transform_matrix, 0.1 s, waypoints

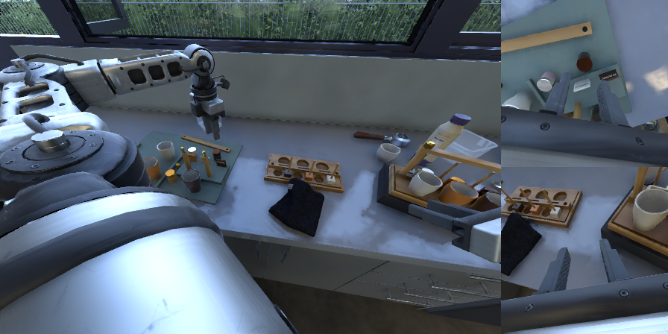R 502 -53 124, 40 71 -58, 87 -49 0, 41. L 322 496 125, 0 0 -100, -2 -100 0, 37. Base. Head 48 45. Camera 94 60 440, 48 52 -71, 74 -67 0
right matrix: 0.278 0.874 0.398 0.502 0.503 -0.486 0.715 -0.053 0.818 0.001 -0.575 0.124; gripper: 0.041
left matrix: 1.000 -0.016 0.004 0.322 -0.016 -1.000 0.002 0.496 0.004 -0.003 -1.000 0.125; gripper: 0.037
base: 0.000 0.000 0.000
head: 0.831 0.785

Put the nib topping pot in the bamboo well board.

right matrix: 0.278 0.874 0.398 0.502 0.501 -0.485 0.717 -0.053 0.820 0.000 -0.573 0.124
left matrix: 0.999 -0.033 0.004 0.319 -0.033 -0.999 0.002 0.498 0.004 -0.003 -1.000 0.084
head: 0.825 0.781
